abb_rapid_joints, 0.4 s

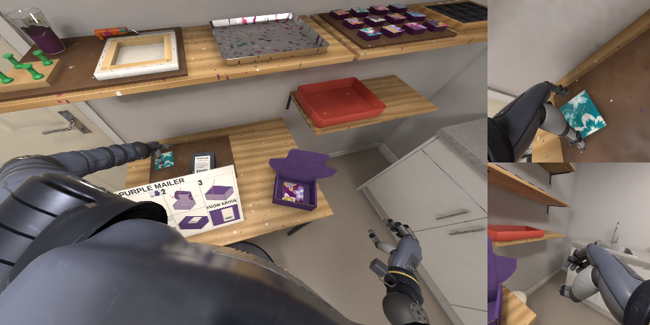R joints -50 35 5 129 -56 -28 121, 369 -340 240, 68 18 -71, 67 -55 50, 37, tips 15 21 124, 21 73 126, 4 73 125, -12 74 122, -27 75 110. L joints 5 68 -45 69 26 -24 75, 410 624 57, -1 1 -100, -79 -61 0, 96, tips 15 12 123, 23 -106 124, 6 -106 126, -10 -41 66, -22 -39 59. Torso joints 899. Base. Head 22 58. Camera 114 26 795, 49 20 -85, 37 -93 0
T_ROB_R: MoveAbsJ [-49.7,34.5,5.0,128.9,-56.2,-28.3,121.1], vmax, fine, tool0;
T_ROB_R: g_MoveTo 37.4;
T_ROB_R: Set_thumb [14.8,20.5,124.0];
T_ROB_R: Set_index [21.1,72.9,125.6];
T_ROB_R: Set_middle [3.7,72.9,125.3];
T_ROB_R: Set_ring [-12.4,73.6,122.1];
T_ROB_R: Set_little [-27.1,75.2,109.6];
T_ROB_L: MoveAbsJ [5.4,68.1,-44.5,69.4,26.4,-23.9,75.2], vmax, fine, tool0;
T_ROB_L: g_MoveTo 96.0;
T_ROB_L: Set_thumb [15.5,12.0,122.7];
T_ROB_L: Set_index [23.4,-105.6,124.3];
T_ROB_L: Set_middle [6.2,-106.3,125.5];
T_ROB_L: Set_ring [-10.0,-40.6,65.8];
T_ROB_L: Set_little [-21.6,-38.9,59.1];
Set_torso [898.6];
Set_base [0.0,0.0,0.0];
Set_head [22.0,58.1];

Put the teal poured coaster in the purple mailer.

T_ROB_R: MoveAbsJ [-49.6,34.6,4.9,128.8,-56.1,-28.3,121.1], vmax, fine, tool0;
T_ROB_R: g_MoveTo 37.0;
T_ROB_R: Set_thumb [14.7,20.3,124.0];
T_ROB_R: Set_little [-27.1,75.4,109.6];
T_ROB_L: MoveAbsJ [5.8,66.7,-44.6,67.8,25.6,-23.6,74.8], vmax, fine, tool0;
T_ROB_L: g_MoveTo 95.7;
T_ROB_L: Set_index [23.3,-105.7,124.6];
T_ROB_L: Set_middle [6.1,-105.7,125.5];
T_ROB_L: Set_ring [-10.0,-40.5,65.4];
T_ROB_L: Set_little [-21.3,-38.9,59.2];
